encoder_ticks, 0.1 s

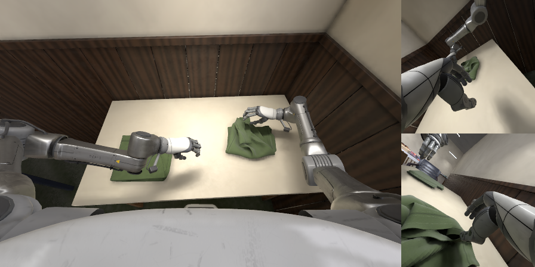R joints 27 29 1 60 99 -82 -88, 646 -279 91, 15 55 -82, 21 79 57, 43, tips 14 22 134, 24 80 136, 6 81 135, -12 81 131. L joints 46 59 -97 131 -3 -25 54, 389 49 163, 8 -24 -97, -30 92 -25, 43, tips 14 -21 134, 25 -80 135, 6 -80 135, -11 -80 131. Torso joints 857. Base. Camera 125 0 762, 54 0 -84, 1 -100 0
2360,2377,2060,2733,3173,1112,1052,43,14,22,134,24,80,136,6,81,135,-12,81,131,2573,2719,944,3541,2017,1760,2663,43,14,-21,134,25,-80,135,6,-80,135,-11,-80,131,857,0,0,2048

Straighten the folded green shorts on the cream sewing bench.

2359,2375,2058,2736,3171,1115,1055,46,14,19,134,24,83,136,6,83,135,-12,83,131,2573,2719,944,3541,2017,1760,2663,43,14,-21,134,25,-80,135,7,-81,135,-11,-80,131,857,0,0,2048
